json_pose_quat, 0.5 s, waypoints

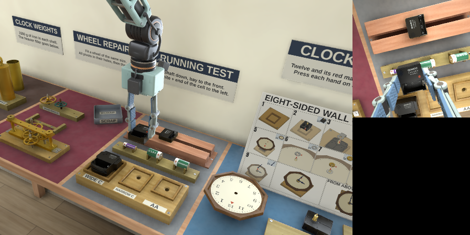R 537 70 115, 1 0 -100, 50 -87 0, 50. Camera 163 -526 575, 55 66 -51, 80 -60 9
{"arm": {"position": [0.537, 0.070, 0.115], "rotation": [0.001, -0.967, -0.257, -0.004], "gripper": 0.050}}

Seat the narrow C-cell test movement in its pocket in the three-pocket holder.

{"arm": {"position": [0.472, -0.020, 0.104], "rotation": [0.000, -0.970, -0.242, 0.002], "gripper": 0.046}}
